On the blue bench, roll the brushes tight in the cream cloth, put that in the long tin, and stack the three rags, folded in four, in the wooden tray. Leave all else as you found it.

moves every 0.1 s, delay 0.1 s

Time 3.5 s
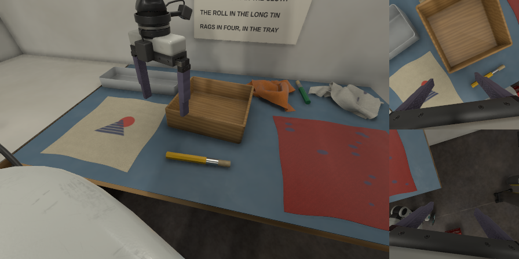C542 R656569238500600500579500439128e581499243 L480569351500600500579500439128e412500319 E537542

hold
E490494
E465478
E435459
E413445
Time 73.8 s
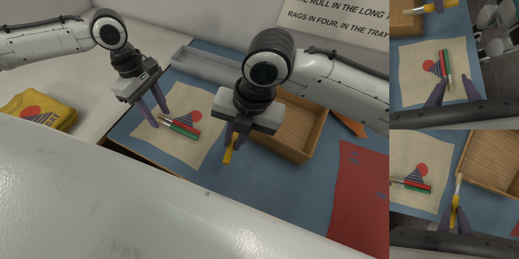C558 R524608304499600501595501469017e591553270 L473613329523597488451501413048e389548307 E522558

R495499507500483499500 L496499499500501500500
R495499507500483499500 L496500500
R495500506500483500500e496493504 L496500500
R495500506500482500500 L496500500
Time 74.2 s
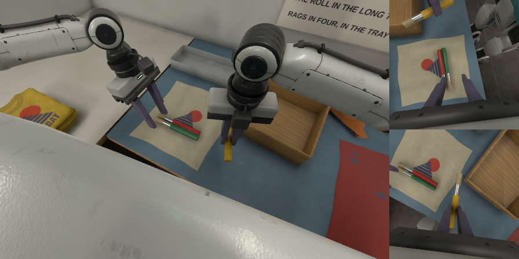C558 R522608307499600500600501495017e589550272 L472613329523597488450501413048e388547306 E522558

R495500506500482500500 L496500500500501500500
R494500506500483500500 L497500501
R495500507500483500500 L497500501
R495500507501483500500 L497500501500501500500
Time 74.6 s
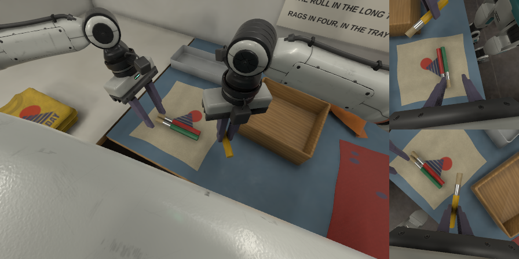C558 R520608310500600500597500523017e586549274 L470613329523597488449501414048e387547306 E522558

R495500507501482500500 L497500500
R495500507500482500500 L497500500501501500500
R494501507500483500500 L497500501501502499500
R494501507500482500500 L497500501
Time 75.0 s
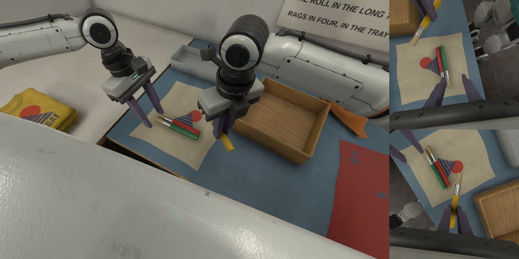C558 R518608313499600500589500545017e583548275 L469613329523597488447502415048e386546305 E522558

R494501507500482500500 L498500501500502500500
R494501508501482500500 L498500501
R494501508501482500500 L498500501500502500500
R494501508500482500500 L497500501
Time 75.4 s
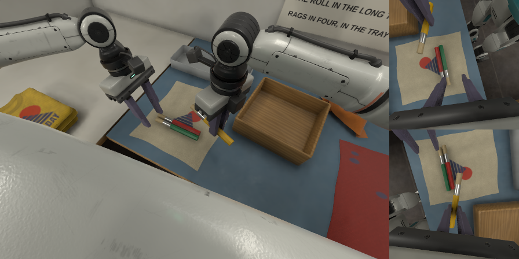C558 R515609316499600500573500568017e580547277 L468613330523597488445502416048e385546304 E522558

R495501507500483500500 L497500501501501500500
R497501504501490500500 L498500501501501500500
L500500500
hold
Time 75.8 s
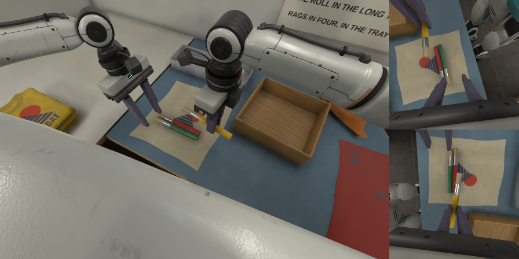C558 R513609318499600501558500581017e577547278 L467613330523597488444503417048e385546304 E522558

R500500500500500500500
hold
B500500501
B500500511
B500500527
L498500500 B500500538
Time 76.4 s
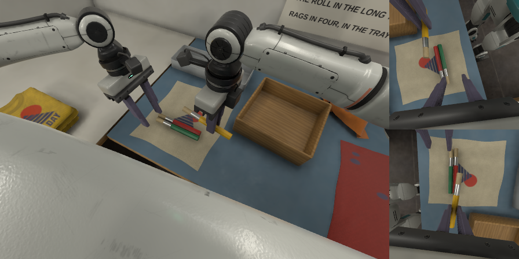C558 R513609318499600501558500581017e577547278 L467613330523597488444503417048e385546304 E522558

B500500537
B500500525
hold
L502500500
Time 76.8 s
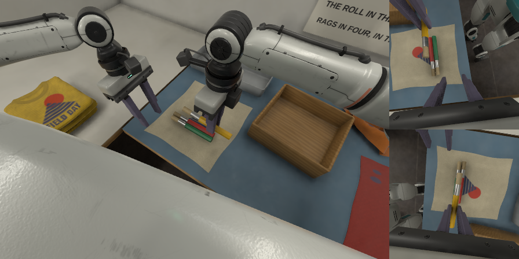C558 R513609318500600501558500581017e577547278 L467613330523597488444503417048e385546304 E522558

hold
hold
hold
R493504507499500499500
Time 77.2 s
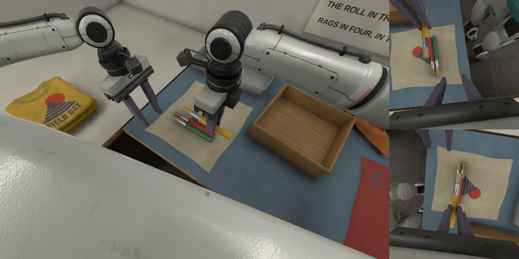C558 R513609318500600501558500581017e577547278 L467613330523597488444503417048e385546304 E522558

R487508513499500498500
R485510515499500498500
R487510514499499498500
R489509512499499498500
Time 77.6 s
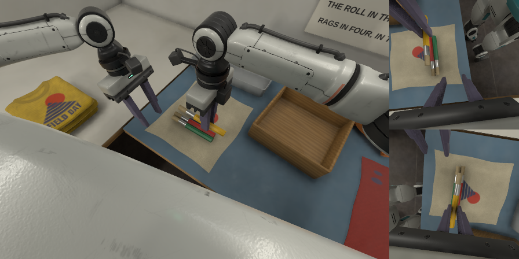C558 R509612323502600499558500581017e569547280 L467613330523597488444503417048e385546304 E522558

R490509510
R493510507500500499500
R496510505
R497509503500500500500
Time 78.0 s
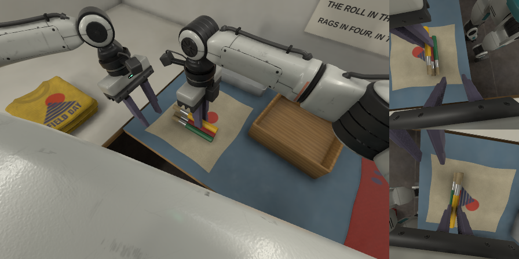C558 R505616327504600497557500582017e560548281 L467613330523597488444503417048e385546304 E522558

R498509501
R499510500
R499510500
R500509501
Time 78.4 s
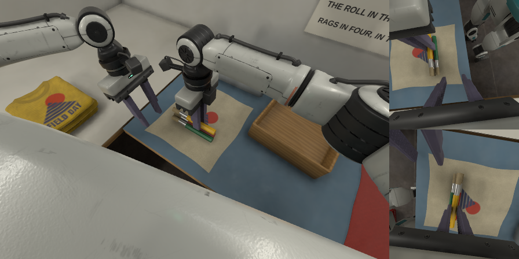C558 R504621328504600497557500582017e558550281 L467613330523597488444503417048e385546304 E522558

R500509501
hold
hold
hold
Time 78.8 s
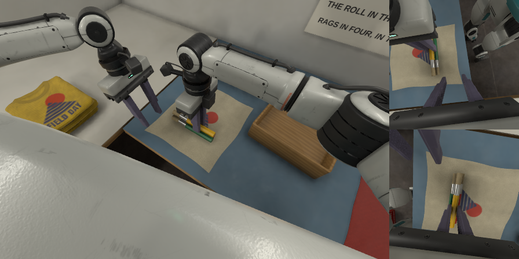C558 R504624328504600497557500582017e557552281 L467613330523597488444503417048e385546304 E522558

R500500500500500500513
hold
hold
hold
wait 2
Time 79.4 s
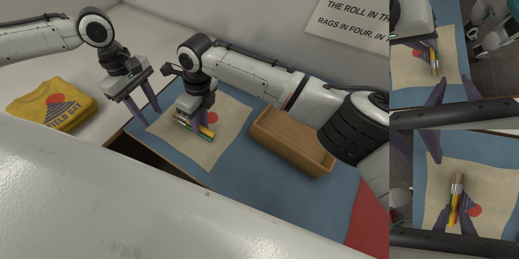C558 R503624328504600497557500582030e557552281 L467613330523597488444503417048e385546304 E522558

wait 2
R500495500
R501490499501500501504
R501488499
R502489499501500502506
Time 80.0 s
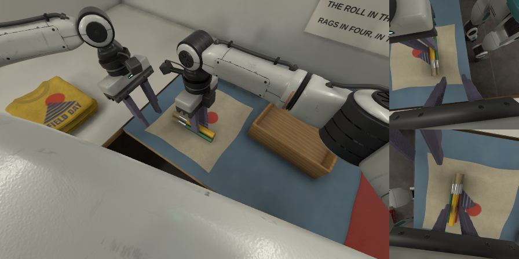C558 R504622328504600498557500582030e558551281 L467613330523597488444503417048e385546304 E522558

R502490499501500503500
R502491499502500503511
R502492498502500503500
R503492497502500504511e517496498
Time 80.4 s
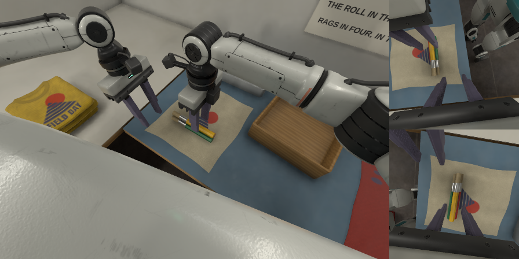C558 R504617328500600500557500582046e563550281 L467613330523597488444503417048e385546304 E522558

R505493496503500505500
R506493494504500506511
R507493493505500507500
R509494492506500508510
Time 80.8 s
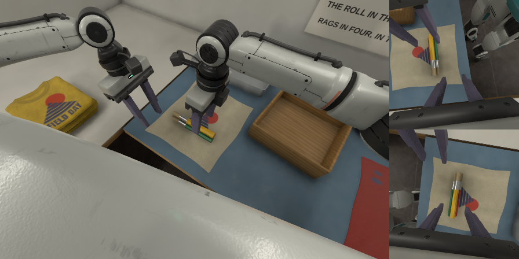C558 R506614326493600505557500582068e573550279 L467613330523597488444503417048e385546304 E522558

R510494490506500510500
R510494489506500511511
R511495488507500511500
R512496487508500512511
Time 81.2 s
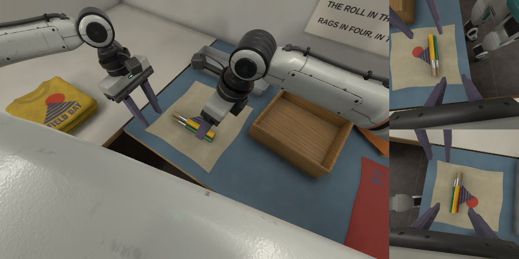C558 R510611322478596516558500582089e589553272 L467613330523597488444503417048e385546304 E522558

R513496486508500513500
R513497487508500512500
R508498492505500508500
hold
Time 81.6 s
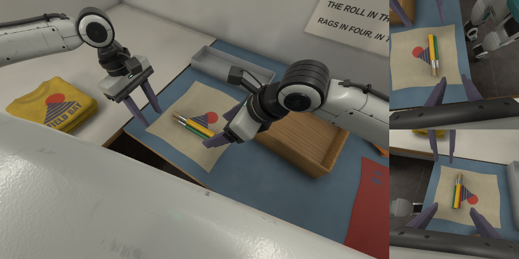C558 R516609316461588528558500582100e605560257 L467613330523597488444503417048e385546304 E522558

hold
hold
L513504493502500503500
L525508487503500507497
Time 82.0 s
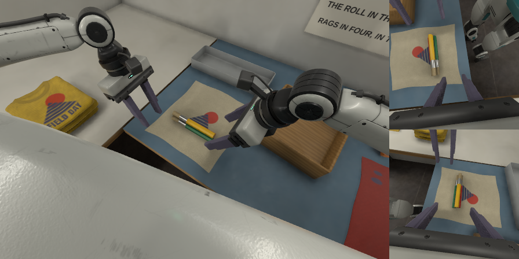C558 R517609315459586529558500582100e607561255 L467613330523597488444503417048e385546304 E522558

L527510486503501508500
L524510488503501507500
L521510489504500506500
L518509490503500505496
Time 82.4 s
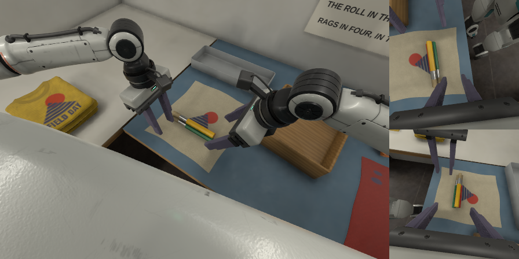C558 R517609315459587529558500582100e607561255 L479618324511599493443501418045e399553314 E522558

L514509492502501504500
L510510494502501504500
L507511495502500503500
L505511497502500503500
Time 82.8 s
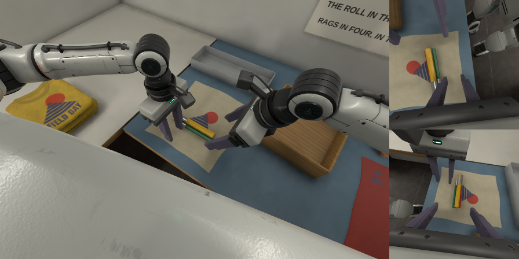C558 R517609315459587529558500582100e607561255 L485622320504600497442500418041e407556318 E522558

L503510498502500502500
L502510498502500502500
L502509498
L502508499
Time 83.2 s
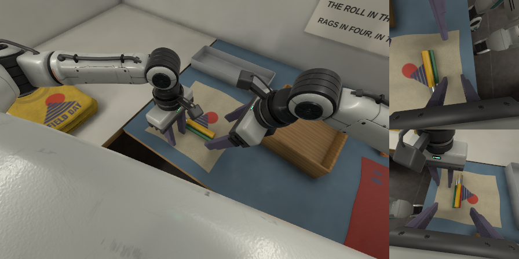C558 R517609315459587529558500582100e607561255 L486626319501600500442500418041e410558319 E522558

L500506500
L500505500
L500504500
L500503500500500501500
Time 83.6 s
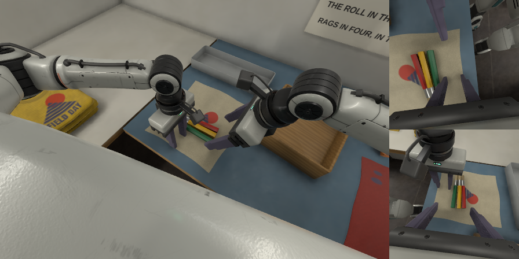C558 R517609315459587529558500582100e607561255 L486629319501600500442500418041e411560319 E522558

L500504500
hold
L500505500
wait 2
L500503500
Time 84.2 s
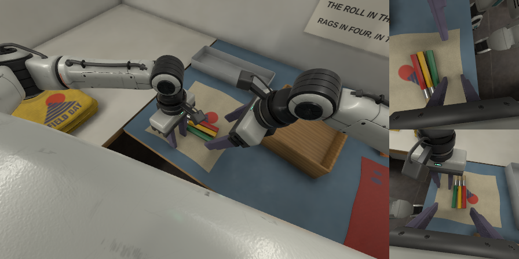C558 R517609315459587529558500582100e607561255 L486629319500600500442500418041e411560319 E522558

L500502500500500500496
L501502501
L502502502500500499496
R500500500 L502502503500500500496
L502502503500500500500
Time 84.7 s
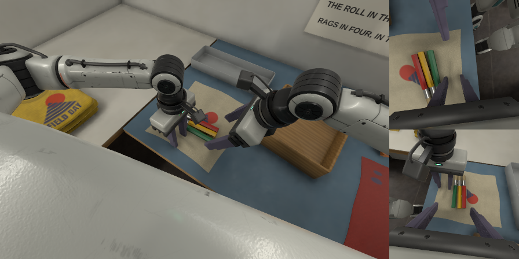C558 R517609315459587529558500582100e607561255 L487629320500600500442500418033e412560319 E522558

L502502503500500500496
L502502504
L502502504500500500496
L502502503
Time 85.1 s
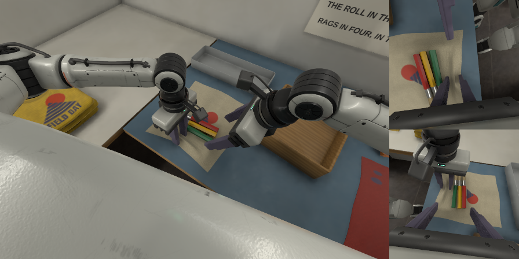C558 R517609315459587529558500582100e607561255 L488629321500600500442500418025e413560319 E522558

L502502503500500500496
L502502504
L502502504500500500496
L502502503
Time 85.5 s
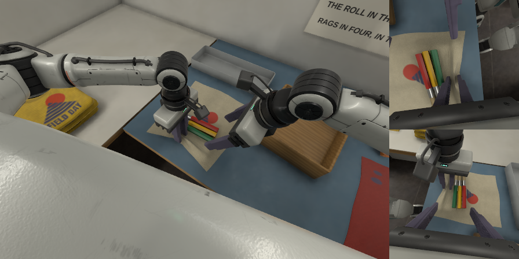C558 R517609315459587529558500582100e607561255 L489629323500600500442500418017e414560320 E522558

L501502501500500500496
hold
L500502500500500500496
hold
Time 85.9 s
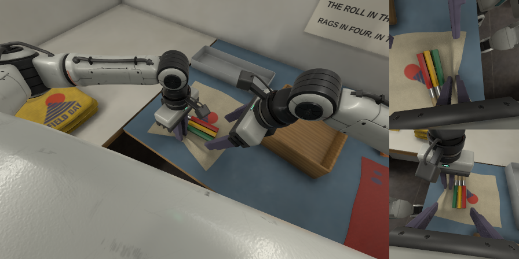C558 R517609315459587529558500582100e607561255 L489629323500600500442500418009e414560320 E522558

L500502500500500500497
hold
L500502500500500500497
hold
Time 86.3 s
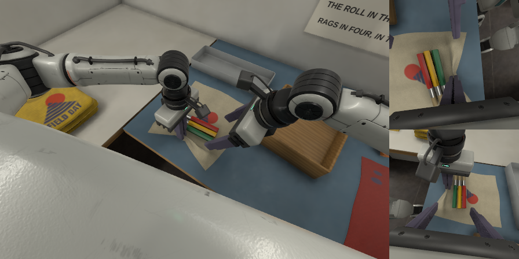C558 R517609315459587529558500582100e607561255 L489629323500600500442500418001e414560320 E522558

hold
hold
hold
L500502500500500500505
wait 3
